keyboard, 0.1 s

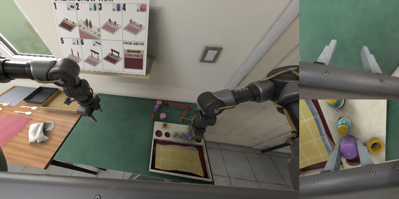R 247 602 236, 0 100 0, 15 0 99, 35. L -302 492 312, 0 100 0, 15 0 99, 55. Base. Head 3 49. Camera 1443, 0 75 66, 100 0 0

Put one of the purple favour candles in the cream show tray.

R> f2 x35
